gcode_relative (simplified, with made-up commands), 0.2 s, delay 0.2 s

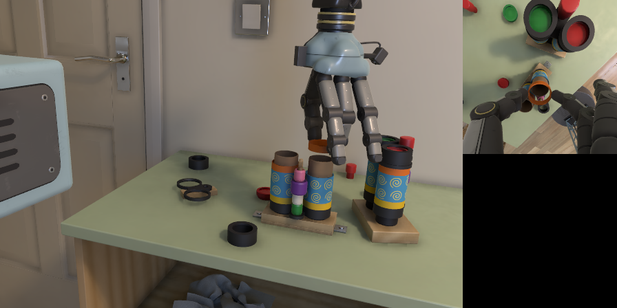R 716 -142 950, 0 0 -100, -74 -67 0, 44, tips 0 -35 176, 30 107 171, 0 32 178, -30 105 171. Camera -14 -318 1144, 86 42 -30, 44 -90 3

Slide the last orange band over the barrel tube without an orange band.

G91 G1 X0.0 Y0.0 Z0.0 A0.0 B0.0 C0.0 S28.8
M100 (index) 0.0 0.4 -0.4
